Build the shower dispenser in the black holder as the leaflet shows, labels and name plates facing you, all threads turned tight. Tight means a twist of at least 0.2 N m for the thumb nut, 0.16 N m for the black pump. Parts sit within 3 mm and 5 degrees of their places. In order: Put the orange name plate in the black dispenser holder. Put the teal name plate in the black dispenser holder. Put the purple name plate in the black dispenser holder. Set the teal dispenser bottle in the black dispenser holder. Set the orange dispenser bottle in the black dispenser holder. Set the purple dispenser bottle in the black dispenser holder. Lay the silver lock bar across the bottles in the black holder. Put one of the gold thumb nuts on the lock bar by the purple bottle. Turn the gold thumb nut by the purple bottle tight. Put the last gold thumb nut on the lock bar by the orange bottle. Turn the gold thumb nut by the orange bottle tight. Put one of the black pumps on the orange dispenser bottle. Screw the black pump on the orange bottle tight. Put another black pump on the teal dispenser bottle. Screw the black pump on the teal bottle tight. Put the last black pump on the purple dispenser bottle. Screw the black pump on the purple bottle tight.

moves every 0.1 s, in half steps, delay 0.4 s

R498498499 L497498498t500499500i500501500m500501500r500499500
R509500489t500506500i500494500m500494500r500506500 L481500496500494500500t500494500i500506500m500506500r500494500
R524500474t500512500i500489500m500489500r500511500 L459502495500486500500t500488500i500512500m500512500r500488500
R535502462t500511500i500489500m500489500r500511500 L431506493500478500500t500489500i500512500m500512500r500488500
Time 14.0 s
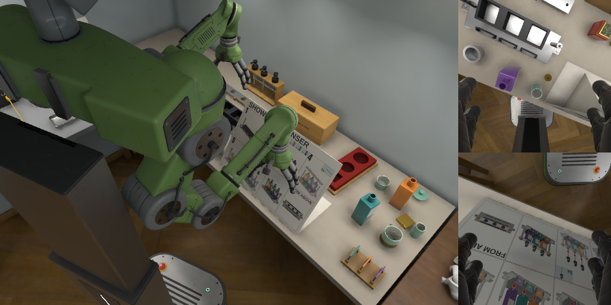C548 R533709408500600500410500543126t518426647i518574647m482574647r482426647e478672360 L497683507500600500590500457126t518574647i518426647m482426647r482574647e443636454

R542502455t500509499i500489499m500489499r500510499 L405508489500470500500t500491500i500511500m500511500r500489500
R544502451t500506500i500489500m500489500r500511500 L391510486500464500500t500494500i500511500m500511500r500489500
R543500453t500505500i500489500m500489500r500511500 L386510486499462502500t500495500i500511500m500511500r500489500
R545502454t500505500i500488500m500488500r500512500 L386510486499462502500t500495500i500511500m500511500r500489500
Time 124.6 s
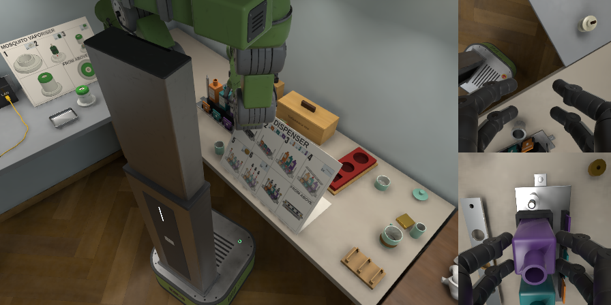C548 R506725524500600501424500435047t518468646i518532647m482532647r482468646e513676447 L388695537500600500487500599040t518528647i518472647m482472647r482527647e432658479

hold
R501476496 Lt500505500i500495500m500495500r500505500
R501452496
R501436498 Lr500505500
R506434496500502500500 L502498501
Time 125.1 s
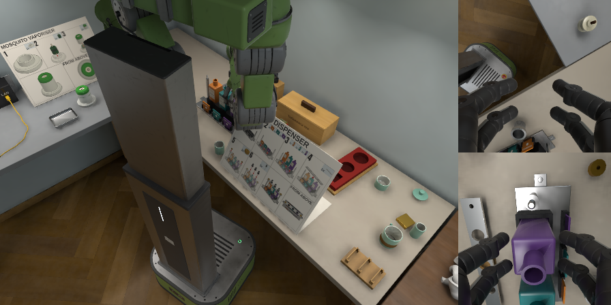C548 R506725524500600501424500435056t518464646i518536647m482536647r482464646e513676447 L388695537500600500487500599040t518528647i518472647m482472647r482527647e432658479

R533440487500506500500 L506500519500504500500t500501500
R565450475498508499500e507488498 L513502544500510500500e487494523
R589468467498510499500 L523502569500516500500e481492538
R601484463499510502500e513498488 L534502586502520501500e480492548
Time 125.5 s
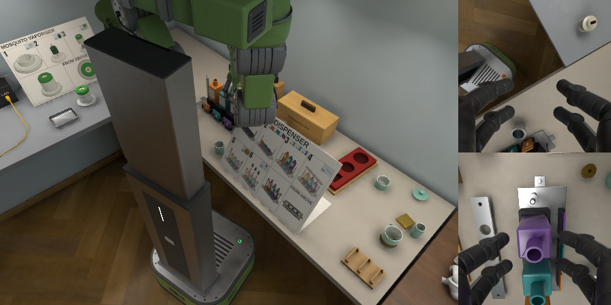C548 R507715524500600502424501435056t518464646i518536647m482536647r482464646e513674448 L388695537500600500487500599049t518532647i518468647m482468647r482532647e432658479

R607492459497512501500e515504489 L545504592502524501500e485496552
R610496458498512499500 L557508588502526501500
R608494457499510497500 L568508579503526499500
R607496455499510497500 L578510570503526499500
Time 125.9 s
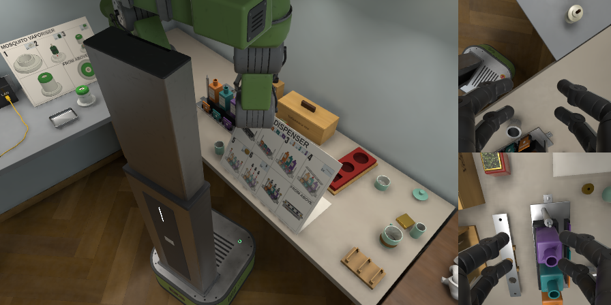C548 R521706518499600502420501440056t518464646i518536647m482536647r482464646e516672447 L392696549500600499496501600050t518533647i518467647m482467647r482533647e429657484

R605494450499510497500 L588510557504526500500
R602494445498510499500 L596510545504526500500
R598494439498510499500 L603512528503526499500
R597494436501512498500 L606512519503526499500
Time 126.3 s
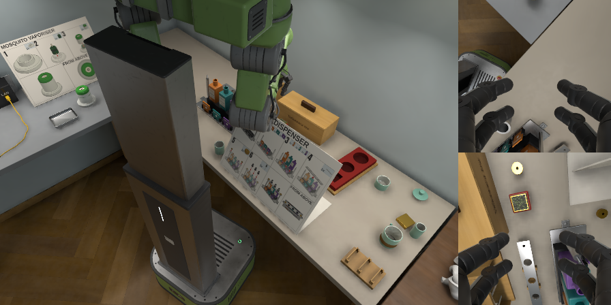C548 R544705510499600501415500447056t518464646i518536647m482536647r482464646e521671442 L405698567500600498515502599050t518533647i518467647m482467647r482533647e427657496

R593494430499512497500 L608512509503522499500
R588494426499510497500 L608512502501522498500
R582494420499510497500 L608514498501522498500
R577494416498510499500 L606512497501522498500
